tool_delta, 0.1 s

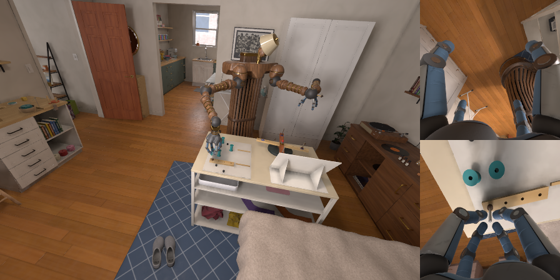R 78 873 1218, 0 100 0, 32 0 -95, 23, tips 0 -21 179, 22 0 178, 0 21 179, -22 0 179. L 1243 710 2049, 0 100 0, 6 0 -100, 195, tips 0 110 179, 110 0 179, 0 -110 179, -110 0 179. Base. Camera 1790, 3 53 85, 100 -6 0

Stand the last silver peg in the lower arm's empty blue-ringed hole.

R500500516500500500501i501500500r500500500 L500500500500500500500 B500500500
